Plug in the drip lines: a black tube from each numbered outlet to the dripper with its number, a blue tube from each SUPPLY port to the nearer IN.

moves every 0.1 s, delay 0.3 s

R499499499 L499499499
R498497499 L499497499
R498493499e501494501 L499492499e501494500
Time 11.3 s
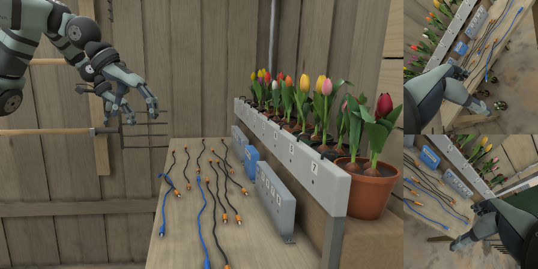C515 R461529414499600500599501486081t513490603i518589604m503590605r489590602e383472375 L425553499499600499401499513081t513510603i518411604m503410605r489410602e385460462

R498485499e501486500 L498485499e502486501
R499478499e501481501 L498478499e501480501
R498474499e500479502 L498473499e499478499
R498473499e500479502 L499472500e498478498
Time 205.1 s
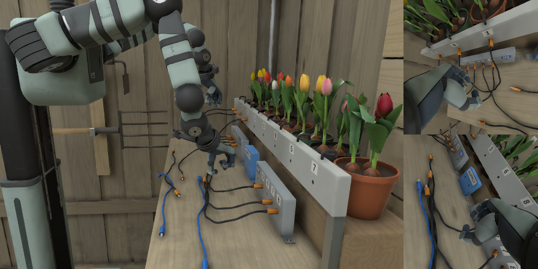C515 R513577441501600509579493560012t514522591i514557591m506537563r492534555e477467427 L510545536480595474430468436012t514478590i514443591m506463563r492466555e454460566

R493507534507517504500e500503504 L492495500505517494500
R493509537507517504500e503509501 L492495499504517493500
R493511538507517503500e503514507 L492495499504517493500
R494511535508518502500e504519507 L492495500504517493500
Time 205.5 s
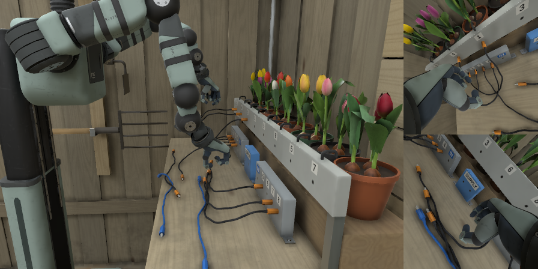C515 R510580457497598519593496537012t514522591i514557591m506537563r492534555e475466435 L507544537484598488413480454012t514478590i514443591m506463563r492466555e450457570

R494512530508517502500e506524501 L492496500503516493500
R495512524508517502500 L493497500502513494500
R496513518507516502500 L495497499502510495500
R496512514505512501500 L497497499501507497500
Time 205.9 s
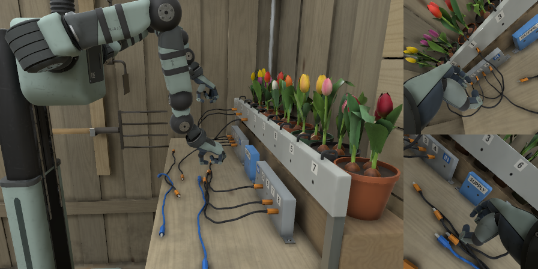C515 R508584473498595530599498512012t514522591i514557591m506537563r492534555e476471438 L504542538492600497403491477012t514478590i514443591m506463563r492466555e444458576

R497509510503508500500 L498498499500504498500
R498505505502504499500
hold
hold
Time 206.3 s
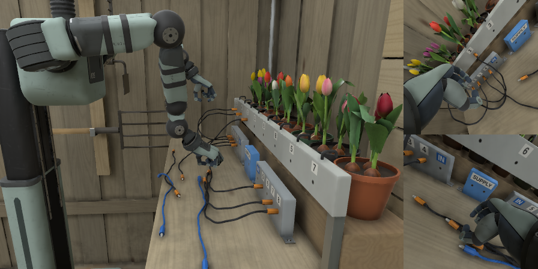C515 R506589483504592539599501490012t514522591i514557591m506537563r492534555e478481439 L502541538499600500400499493012t514478590i514443591m506463563r492466555e439460581

R499499499500500500500
R499499499
R499501500500501500500t500502500i500498500 L498499499
R498509502500502500500
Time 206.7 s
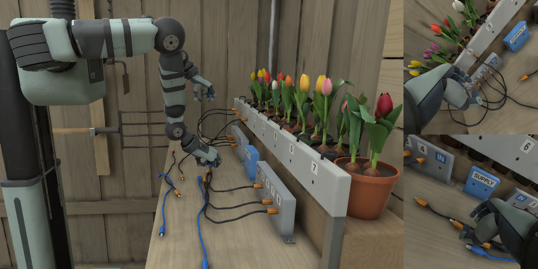C515 R506591484506591541599500486012t514522591i514557591m506537563r492534555e478483440 L502541538500600500400500494012t514478590i514443591m506463563r492466555e438461582

R498515505500503500500t501506498i501495498m500500498r500500498e501521500
R498515504t501500500i500499500m499500500r500500501e503522496
R498512501500501500500t501503499i501496499m500500499r500500499e502517495
R495507500t500498501i500501501m500500501r500500501
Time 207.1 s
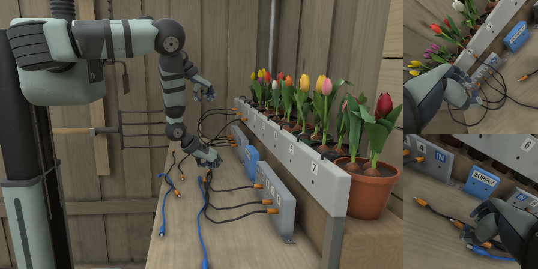C515 R506592485506591540599500484010t514523591i514556591m506537563r492534555e478485441 L502541538500600500400500494012t514478590i514443591m506463563r492466555e438461582

R493503500
R491500501
R492500501
R494503500
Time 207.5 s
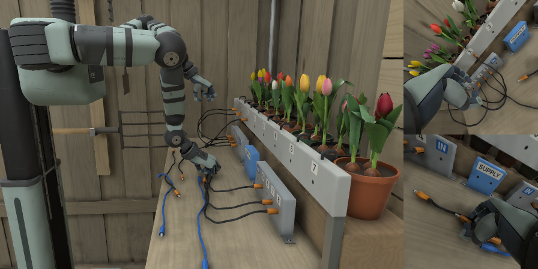C515 R505598486507591540598500482006t515526590i515553591m505537562r492534555e478492440 L502541538500600500400500494012t514478590i514443591m506463563r492466555e438460582

R496505499t500502500i500498500
R499504499t500505500i499500500
R500502499
Ri500501500
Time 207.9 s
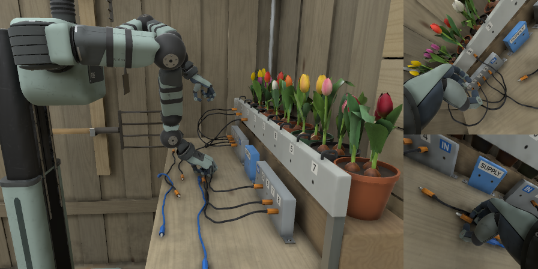C515 R502599487507591540598500482009t515524591i515554591m505537563r492534556e478493440 L502541538500600500400500494012t514478590i514443591m506463563r492466555e438460582

R500502499
Rt500501500
Rt500502500
hold
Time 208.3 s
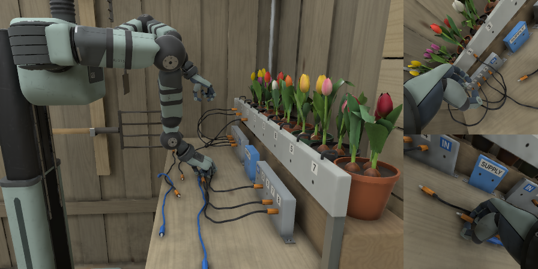C515 R502600487507591540598500482004t515528591i515554591m505537563r492534556e478494441 L502541538500600500400500494012t514478590i514443591m506463563r492466555e438460582

Rt500503500
Rt500499500i500500501
Rt500503498i501496499m500500498r500500499
Rt500507496i501492497m500500497r500500497
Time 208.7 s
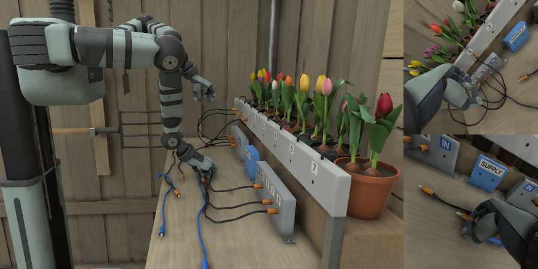C515 R502600487507591540598500482003t515529590i515554591m505537563r492534556e478494441 L502541538500600500400500494012t514478590i514443591m506463563r492466555e438461582

R499501499t501510495i502490496
Ri501491496m500500497r500500498
Rr500500498
Rm500500497r500500498
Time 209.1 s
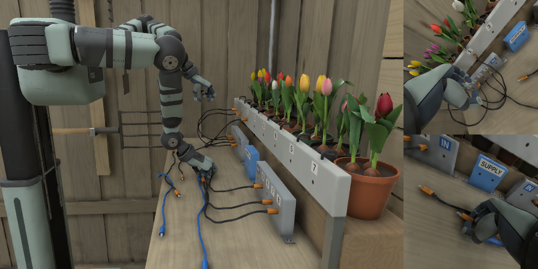C515 R503600486508591540598500482001t515531589i515552590m505537561r492534554e478494441 L502541538500600500400500494012t514478590i514443591m506463563r492466555e438461582

Rr500500498
R498498499t502515491i503486492m500500497r500500498
R498493499500501501500t503522484i505479486r500500498
R499485498500503501500t503523483i505478485m500500498r500501498
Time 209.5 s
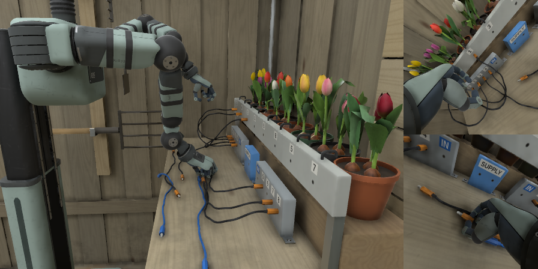C515 R503600487508591540598500482000t515531589i515551590m505537558r492534551e478494441 L502541538500600500400500494012t514478590i514443591m506463563r492466555e438461582

R500474497501506502500t503520486i504481488m500500498r500501498 L499499499
R500467490501510504500t502516490i503484491m500500498r500501498
R500465476501513505500t502512493i502488494m500500498r500501498
R501466463502514506500t502510494i502490495m500501499
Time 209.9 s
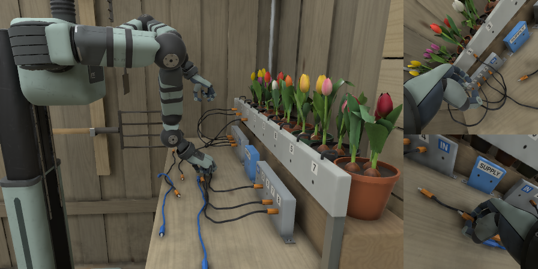C515 R503597486507592540598501480000t515532589i515551590m505537555r492534549e478492440 L502541538500600500400500494012t514478590i514443591m506463563r492466555e438460582

R502469456502514506500t502512493i502488494r500501499
R502472453502514506500t502515491i503486492
R501473452503514505500
R501472452503514505500t501511494i502490495
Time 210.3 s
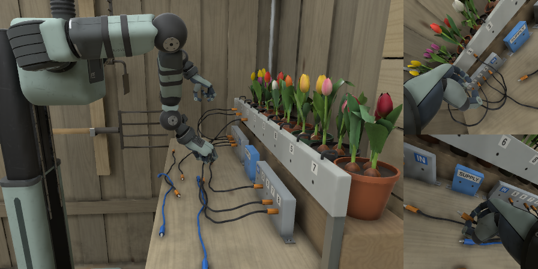C515 R503583477508591540593508464000t515532589i515551591m505537552r492535547e480481431 L502541538500600500400500494012t514478590i514443591m506463563r492466555e438460582

R501472453503515505500
R502473453503515505500
R502473453504514505500
R502474452504514505500
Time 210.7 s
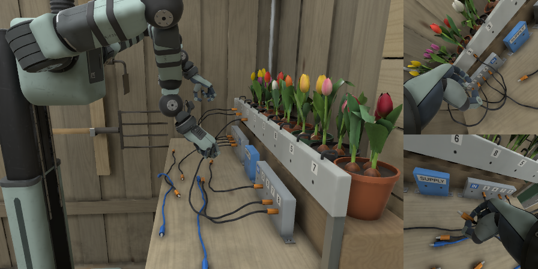C515 R504571457509590542582517445000t515532589i515551591m505538552r492536546e478469413 L502541538500600500400500494012t514478590i514443591m506463563r492466555e438461582

R504477450504515505500e474490451
R507481449505515504500
R511486449505515503500
R515491450505515503500
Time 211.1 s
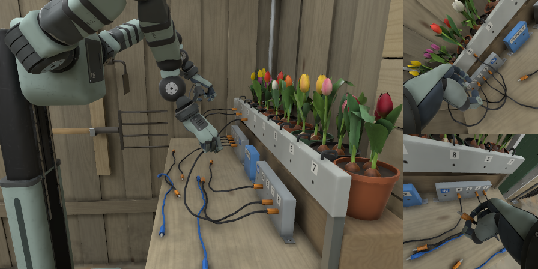C515 R506559437512589545567526430000t515532589i515551591m505538552r492536546e469459394 L502541538500600500400500494012t514478590i514443591m506463563r492466555e438461582

R518497451505515503500
R521501451506515503500
R522505451506515503500
R523507452505514502500
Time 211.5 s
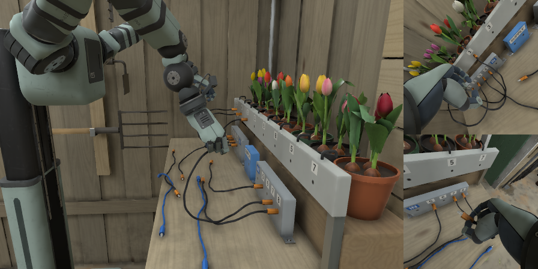C515 R511553415518586548548535419000t515532589i515551591m505538552r492536546e457459375 L502541538500600500400500494012t514478590i514443591m506463563r492466555e438461582

R524508454505514501500
R527509459505514501500t501512493i502488493r500500501
R531509470506515500500t501515491i503486491
R531509483506513500500t502517489i504483489
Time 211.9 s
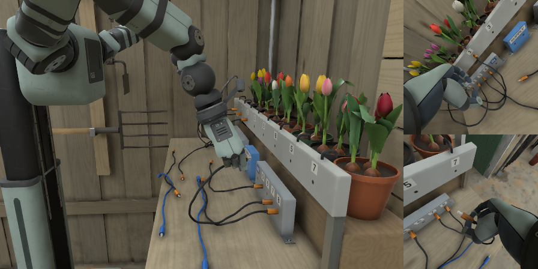C515 R521555394525583551528544415000t515532589i515551591m505538552r492536546e452464367 L502541538500600500400500494012t514478590i514443591m506463563r492466555e438461582

R526508494504510500500t503519487i504482487
R518505500502506500500t504521485i505480485
R508502501i505480486
R501499500500501499500t502517489i503483490r500501499
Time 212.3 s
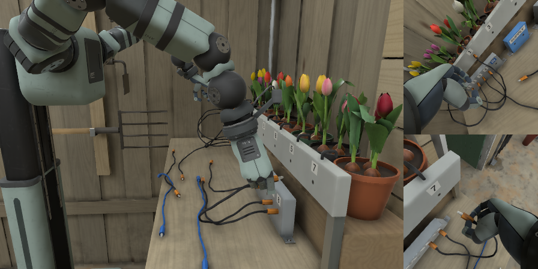C515 R534559381535578551509552415000t515532589i515551590m505538552r492536547e458469369 L502541538500600500400500494012t514478590i514443591m506463563r492466555e438461582

R499498500t501513493i502487493m500501499r500501498
R499499500t501510495i502490495m500500499r500500499
hold
Rm500500501
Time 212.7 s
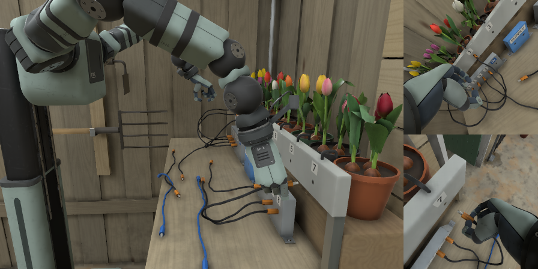C515 R539561381537578551504553415000t515532589i515551590m505538552r492536547e462472373 L502541538500600500400500494012t514478590i514443591m506463563r492466555e438460582

hold
hold
R498499499
hold
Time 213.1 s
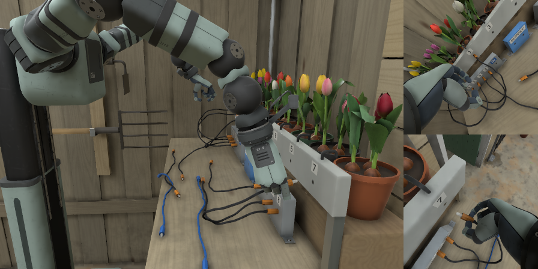C515 R539561380538577551505553415000t514531590i517551591m505538552r492537546e462472373 L502541538500600500400500494012t514478590i514443591m506463563r492466555e438461582

hold
hold
R502499500500502503500
R505498500499504507500
